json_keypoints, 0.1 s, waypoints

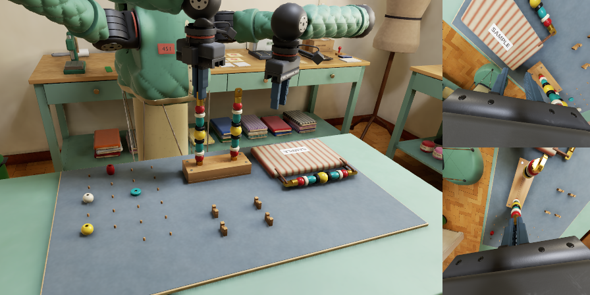R 720 -129 245, 0 0 -100, 90 44 0, 4. L 725 102 194, 0 0 -100, 48 -88 0, 34. Camera 1409 -410 500, -79 39 -48, 43 90 4
{"right": {"points": [719.3, -129.2, 364.7, 708.8, -134.5, 244.7, 730.5, -124.0, 244.7]}, "left": {"points": [725.0, 102.0, 314.2, 738.2, 78.2, 194.2, 712.3, 126.0, 194.2]}}

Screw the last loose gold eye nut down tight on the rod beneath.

{"right": {"points": [719.2, -129.4, 363.9, 707.4, -129.1, 243.8, 731.4, -130.2, 243.9]}, "left": {"points": [724.9, 101.7, 314.2, 738.3, 78.2, 194.2, 712.1, 125.8, 194.3]}}
